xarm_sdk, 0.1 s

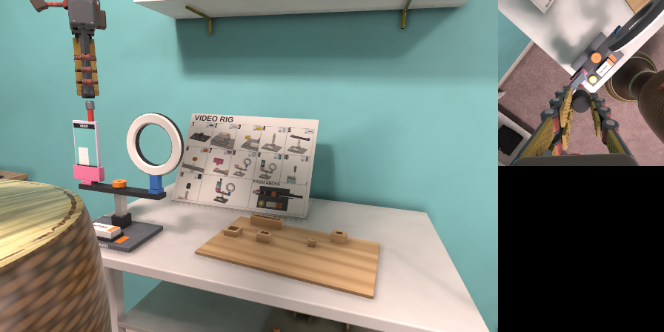R 496 184 1142, 1 -1 -100, -73 -68 0, 25. Camera -148 -388 1142, 94 27 -22, 28 -96 3
arm.set_servo_cartesian([495.6, 183.8, 1142.1, 180.0, -0.4, -46.8])
arm.set_gripper_position(159)

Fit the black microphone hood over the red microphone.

arm.set_servo_cartesian([497.2, 182.9, 1141.5, 180.0, -0.4, -46.8])
arm.set_gripper_position(85)
